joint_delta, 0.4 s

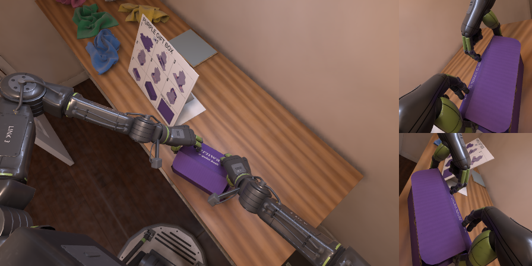R joints 88 44 -114 114 41 -34 53, 463 -81 900, 8 7 -99, 72 69 10, 54, tips 14 11 124, 24 82 126, 6 79 126, -10 41 64, -21 40 58. L joints 89 44 -115 112 46 -31 48, 467 83 902, 7 -6 -100, -70 71 -9, 52, tips 14 -12 124, 24 -81 125, 6 -77 125, -10 -40 64, -21 -40 58. Torso joints 460. Base. Camera 213 -116 1666, 39 23 -89, 51 -86 0

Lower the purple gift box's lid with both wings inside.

R457549487470441674423506t500498500i500502500m500502500r500500500l500500500 L553542460524546523461497t501500500i500501500m500498500r500500500l500500501 T501 B500500500
